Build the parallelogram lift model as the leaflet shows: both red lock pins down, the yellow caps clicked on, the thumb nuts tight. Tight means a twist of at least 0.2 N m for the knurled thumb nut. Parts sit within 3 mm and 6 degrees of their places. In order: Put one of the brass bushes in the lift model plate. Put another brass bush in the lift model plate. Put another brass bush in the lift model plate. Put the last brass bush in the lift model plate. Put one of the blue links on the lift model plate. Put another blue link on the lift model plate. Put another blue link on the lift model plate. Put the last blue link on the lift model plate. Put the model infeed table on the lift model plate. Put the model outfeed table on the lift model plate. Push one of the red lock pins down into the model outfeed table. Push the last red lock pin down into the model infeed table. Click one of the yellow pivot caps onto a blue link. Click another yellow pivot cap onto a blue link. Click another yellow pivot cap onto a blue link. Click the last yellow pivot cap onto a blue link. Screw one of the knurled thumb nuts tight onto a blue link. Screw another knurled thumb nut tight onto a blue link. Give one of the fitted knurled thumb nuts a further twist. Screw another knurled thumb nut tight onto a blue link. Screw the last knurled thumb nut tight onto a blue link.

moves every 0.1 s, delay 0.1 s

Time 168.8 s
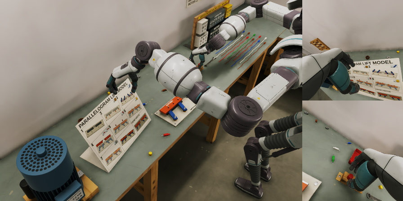C542 R583756630500600501424499565033t522531654i534585655m509585654e692668680 L467688474500600499600500501064t521484653i534400655m509399654e579658400

R500507500
R500504500
hold
hold
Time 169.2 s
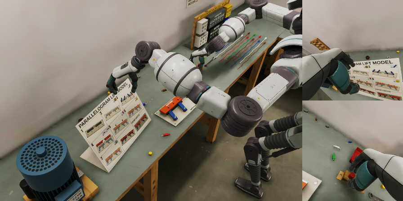C542 R583759630500600501424499565033t522531654i534585655m509585654e691670680 L467688474500600499600500501064t521484653i534400655m509399654e579658400

Rt500505500i500496500m500496500
Rt500507500i500495500m500495500
Ri500495500m500495500
Rt500506500i500495500m500495500
Rt500505500i500495500m500495500
